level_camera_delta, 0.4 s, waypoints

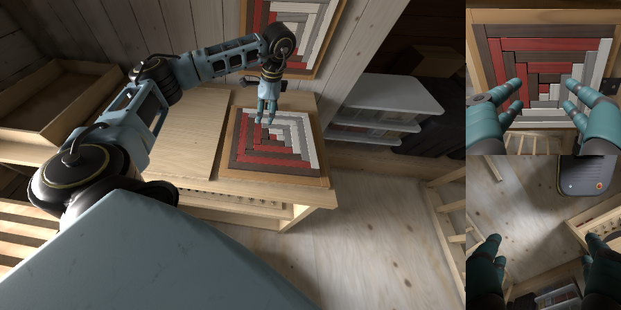R 433 343 -88, 0 100 0, -79 0 61, 112, tips 19 -66 131, 19 66 131, -19 66 131, -19 -66 131. L 110 392 450, 1 100 1, 12 -1 99, 59, tips 18 38 131, 19 -37 131, -19 -38 131, -19 37 131. Base. Head 38 55. Camera 553, 0 82 57, 100 0 0

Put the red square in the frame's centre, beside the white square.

R500500500500500500500t500500500i500500500m500500500r500500500 L339499510499500501501t500500500i500500500m500500500r500500500 B500500500 E499500
